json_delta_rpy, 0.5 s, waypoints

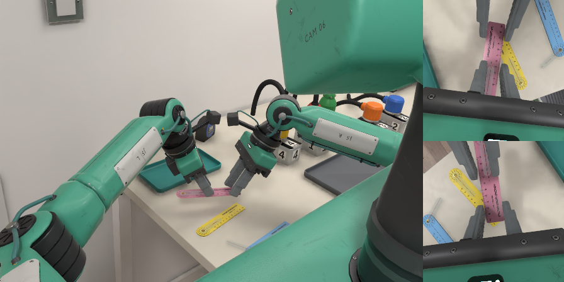R 548 -345 61, 20 42 -89, 90 -44 0, 29. L 573 -285 70, -21 -45 -87, -89 45 -2, 21. Camera -5 254 626, 64 -60 -48, -65 -76 7

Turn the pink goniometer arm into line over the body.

{"right": {"position": {"x": 26.8, "y": -6.1, "z": 5.7}, "rotation": {"roll": -1.1, "pitch": 0.2, "yaw": 2.8}, "grip": 0.00}, "left": {"position": {"x": 11.5, "y": 60.2, "z": 46.0}, "rotation": {"roll": 1.0, "pitch": 0.1, "yaw": 8.8}}}
